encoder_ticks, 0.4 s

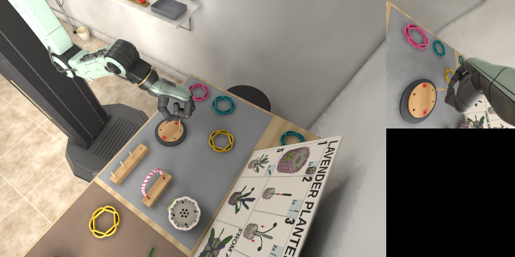R joints 9 2 121 9 -80 -51, 583 -59 84, 26 -37 -89, 82 57 0, 0, tips 22 46 129, 25 64 131, 8 53 78, -14 51 69. Torso joints 614. Camera 791 -397 700, -22 46 -86, 92 40 -2
2154,2070,3429,2152,1141,1465,0,22,46,129,25,64,131,8,53,78,-14,51,69,614

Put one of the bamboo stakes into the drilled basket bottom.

2155,2067,3426,2156,1149,1462,0,23,50,127,26,60,129,8,53,77,-13,50,69,614
